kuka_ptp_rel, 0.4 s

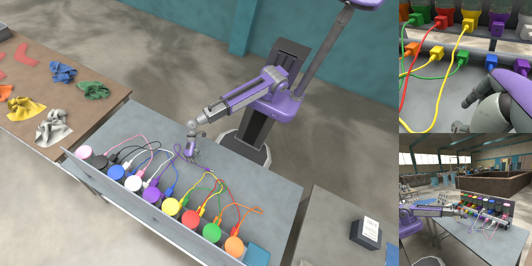R joints 29 77 102 47 -62 -31, 653 -157 104, -2 55 -83, 100 -5 -6, 8, tips 15 28 122, 15 67 123, 7 36 86, -8 32 79, -18 33 70. Torso joints 704. Base. Camera 1198 125 1309, -50 -26 -83, -54 84 6

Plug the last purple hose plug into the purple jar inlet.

PTP_REL {A1 -0.23, A2 -2.67, A3 11.4, A4 1.19, A5 -4.86, A6 -8.60}
GRIP(8.8)
